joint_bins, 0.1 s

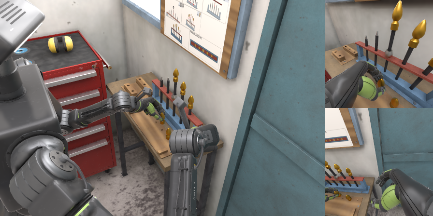R joints 40 52 -31 127 53 -68 80, 476 -137 239, 12 67 -74, 98 -18 0, 40, tips 15 19 124, 24 75 125, 6 74 125, -10 40 66, -22 39 60. L joints 14 18 -27 118 -13 -83 97, 517 159 87, 52 -38 -77, -59 -81 0, 16, tips 15 -29 124, 24 -61 125, 6 -61 125, -10 -40 61, -21 -39 55. Torso joints 429. Base. Camera 78 -614 818, 39 69 -61, 87 -49 1

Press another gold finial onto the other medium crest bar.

128 128 128 128 128 128 128 109 128 128 128 128 128 128 128 128 128 128 128 128 128 128 128 137 132 135 135 143 118 116 4 128 128 128 128 128 128 128 128 128 128 128 128 128 128 128 128 128 128 128
